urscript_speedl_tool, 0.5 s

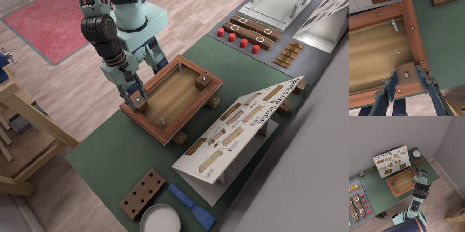R -170 587 405, 15 98 -13, -65 0 -76, 47. Base. Camera 706, -4 87 49, 100 5 0

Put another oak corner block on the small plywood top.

speedl(in_tool([-0.004, 0.001, 0.010, 0.00, 0.00, 0.00]), a=5)
rq_move(186)
set_base([0.000, 0.000, 0.000])
